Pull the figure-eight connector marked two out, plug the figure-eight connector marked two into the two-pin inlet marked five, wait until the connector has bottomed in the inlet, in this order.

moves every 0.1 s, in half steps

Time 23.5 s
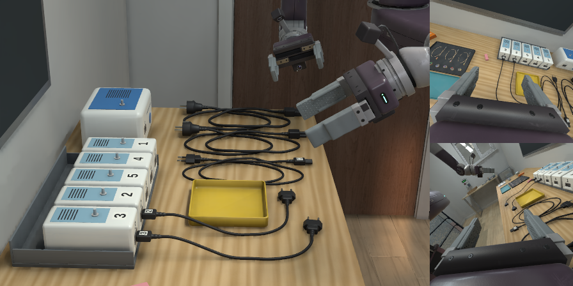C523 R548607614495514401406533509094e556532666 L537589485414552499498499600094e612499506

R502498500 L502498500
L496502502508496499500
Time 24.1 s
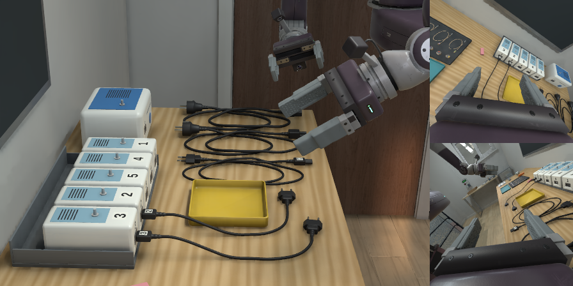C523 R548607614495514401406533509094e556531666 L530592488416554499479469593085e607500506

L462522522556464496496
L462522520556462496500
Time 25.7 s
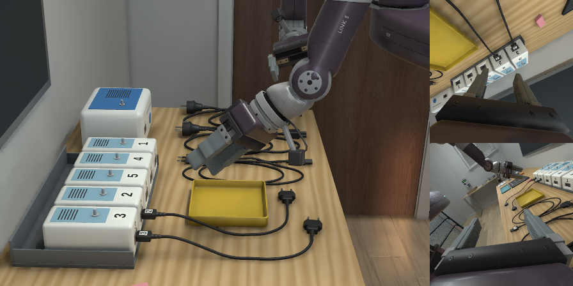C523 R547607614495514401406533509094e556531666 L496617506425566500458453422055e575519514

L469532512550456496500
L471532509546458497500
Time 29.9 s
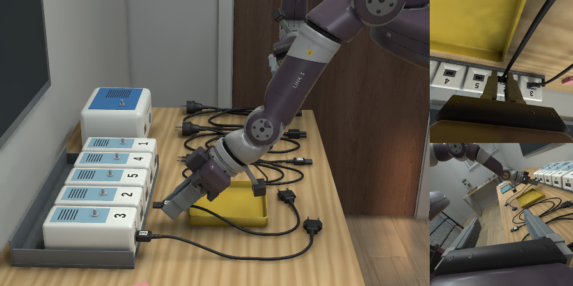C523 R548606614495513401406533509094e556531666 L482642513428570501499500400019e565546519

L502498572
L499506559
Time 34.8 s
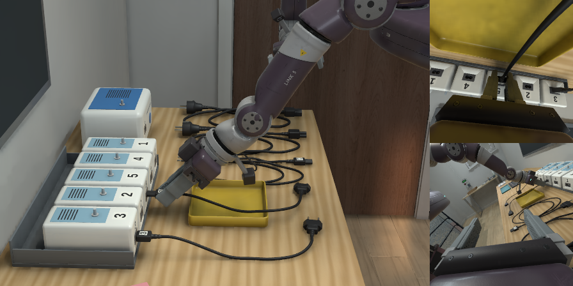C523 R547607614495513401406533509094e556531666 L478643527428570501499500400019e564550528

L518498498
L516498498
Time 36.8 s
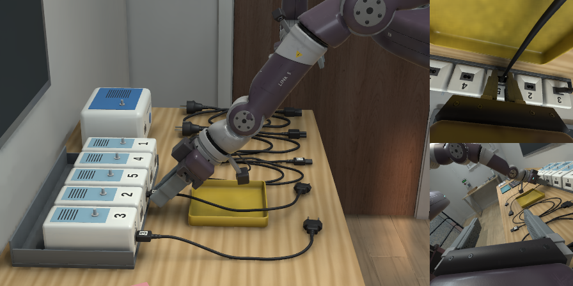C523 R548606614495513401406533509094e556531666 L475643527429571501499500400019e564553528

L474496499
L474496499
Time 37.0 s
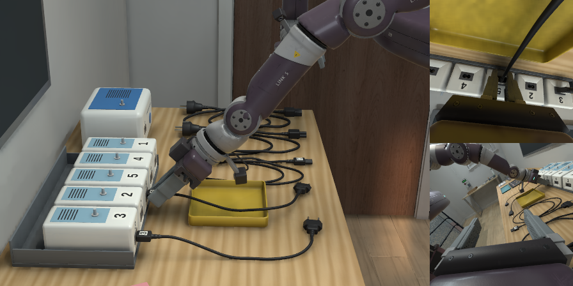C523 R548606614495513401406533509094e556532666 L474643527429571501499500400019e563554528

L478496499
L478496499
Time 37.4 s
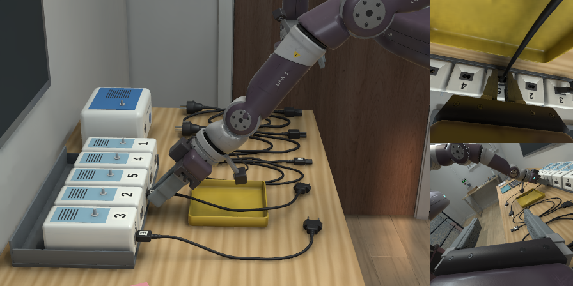C523 R548606614495513401406533509094e556532666 L474643527429571501499500400019e563554528

L486496500
L492496499500500504500
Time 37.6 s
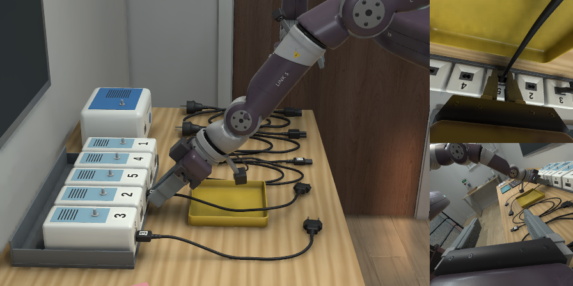C523 R548607614495513401406533509094e556532666 L474643527429570501499500400019e563554528

L498496498
L502496498
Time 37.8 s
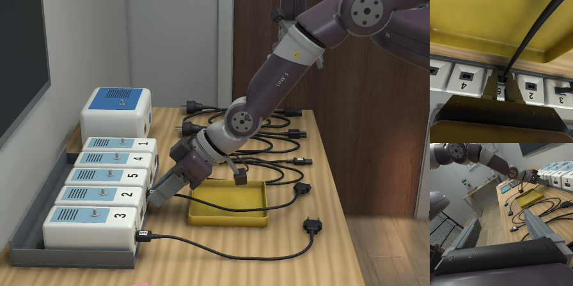C523 R547607614495513401406533509094e556532666 L474643527429570501498500400019e563553528

hold
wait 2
L502496498500500502531
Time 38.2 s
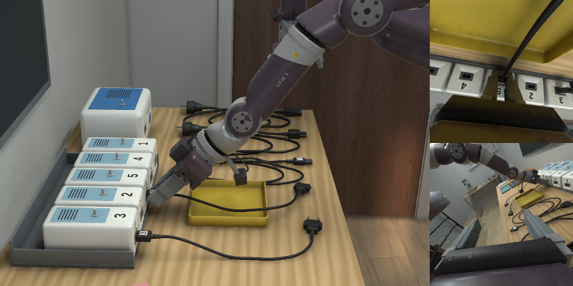C523 R547607614495513401406533509094e556531666 L474643527429570501498500400019e563553528

hold
L502498500
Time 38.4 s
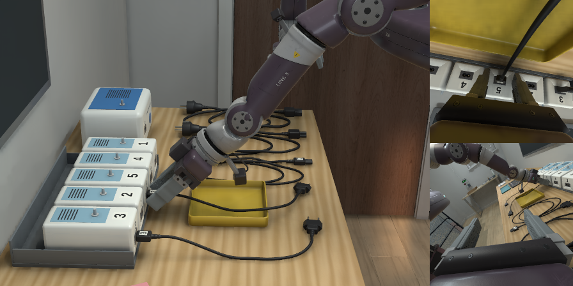C523 R547607614495513401406533509094e556531666 L474643527428570501499500400049e564553528

hold
hold
hold
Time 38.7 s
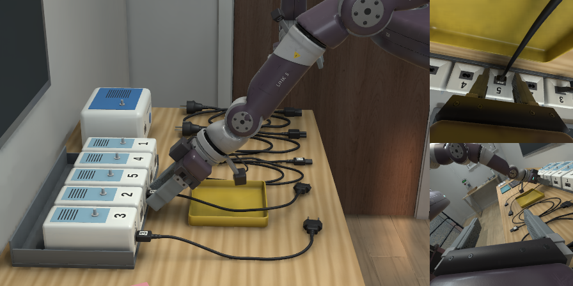C523 R547607614495513401406533509094e556531666 L474643527428570501499500400050e564553528

L506496499
L516486498
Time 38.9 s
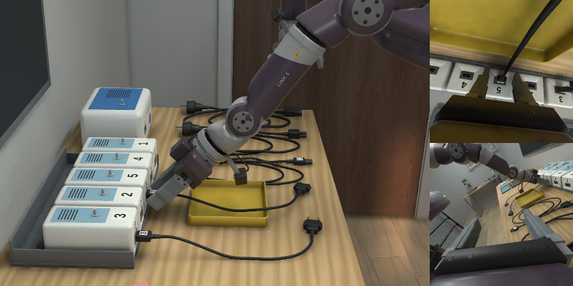C523 R547607614495513401406533509094e556531666 L474643527428570501498500400050e564553528

L526470497500500500511
L540450497
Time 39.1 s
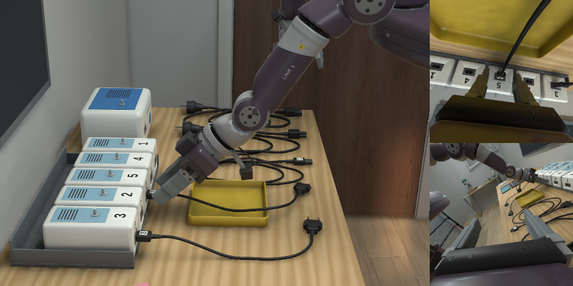C523 R547607614495513401406533509094e556531666 L477639526428569501498500400061e564548528

L552432498500500500528
L558426499
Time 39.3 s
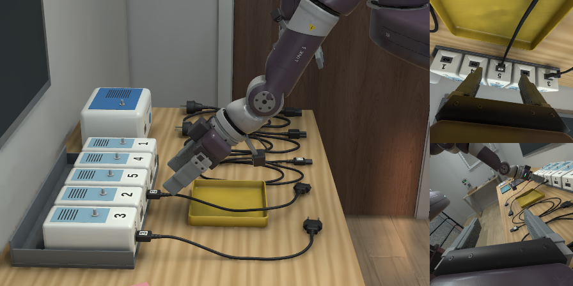C523 R547607614495513401406533509094e556531666 L484631526428569501498500400079e566538528

L558428499500500498515
L548440498
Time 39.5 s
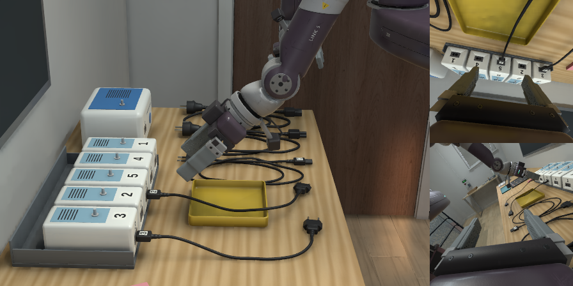C523 R548607614495513401406533509094e556531666 L490623526428569501499500400094e569528528

L534458498
L518478498
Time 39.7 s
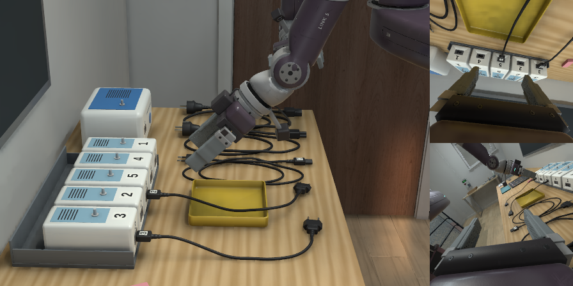C523 R548607614495513401406533509094e556532666 L493620526428570501499500400094e571522528

hold
L502498500
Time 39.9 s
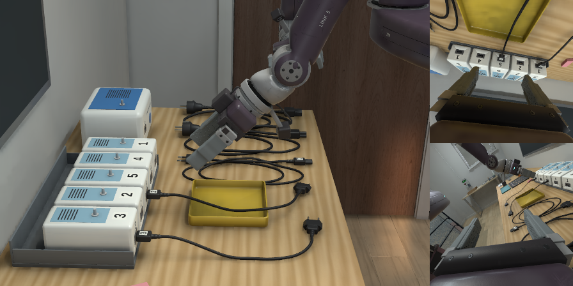C523 R547607614495513401406533509094e556531666 L493620526428570501499500400094e572521527

hold
hold
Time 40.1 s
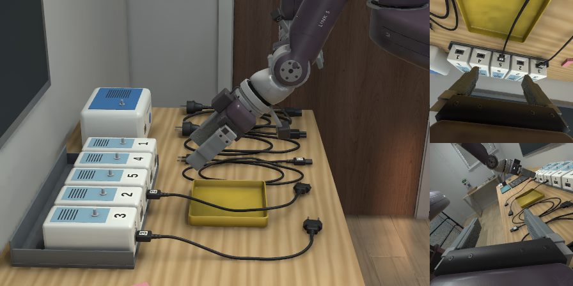C523 R547607614495513401406533509094e556531666 L493620526428570501499500400094e572521527

hold
hold
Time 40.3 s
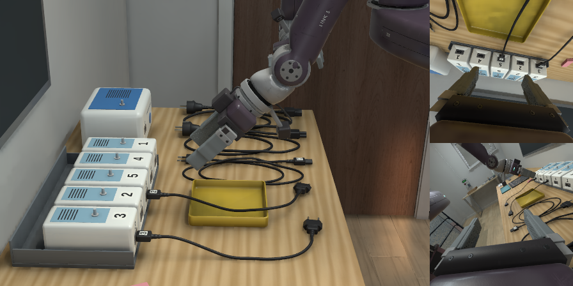C523 R547607614495513401406533509094e556531666 L493619526428570501499500400094e572521527

hold
hold
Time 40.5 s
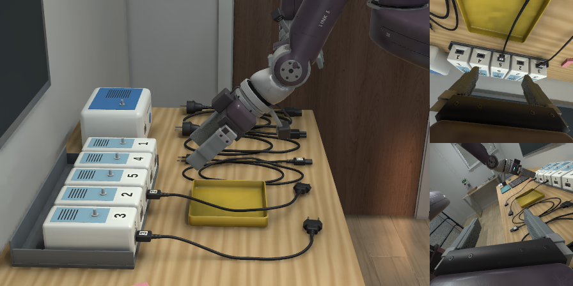C523 R547607614495514401406533509094e556531666 L493619526429570501499500400094e572521527

hold
hold
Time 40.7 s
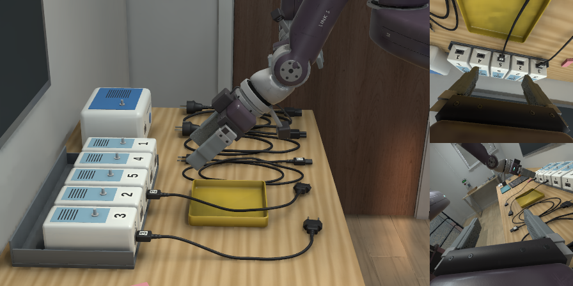C523 R547607614495513401406533509094e556531666 L493619526429570501499500400094e572521527

done
